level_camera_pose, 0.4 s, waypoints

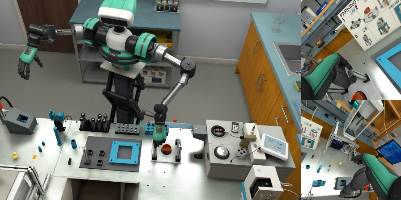R -596 965 1189, 0 100 0, -43 0 -90, 96, tips 15 -12 123, 21 106 124, 4 106 125, -13 107 122, -28 104 102. L 82 1312 973, 0 100 -1, 5 1 100, 8, tips 15 -28 124, 16 -58 126, 7 -45 63, -10 -42 56, -22 -41 51. Base. Camera 1468, 3 70 72, 100 -4 0
R351741547500600500457500410096t500500500i500500500m500500500r500500500l500500500 L521828493500600499505501600008t500500500i500500500m500500500r500500500l500500500 B500500500

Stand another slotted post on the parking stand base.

L521826493500600499505501600010t500501500i500499500r500501500
